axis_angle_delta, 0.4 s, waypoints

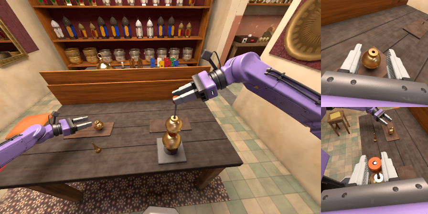R 452 -33 394, -5 86 -50, 100 8 4, 30. L 540 482 121, 72 -61 -34, -65 -76 0, 53. Base. Head 4 41. Camera 135 6 623, 75 5 -66, 7 -100 0

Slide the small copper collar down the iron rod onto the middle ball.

right position: 0.2 0.0 -5.6; rotation: -0.47 -0.47 0.75 0.1; gripper: 0.0
left position: -0.1 0.0 0.0
base: 0.0 0.0 0.0
head: -0.1 0.0
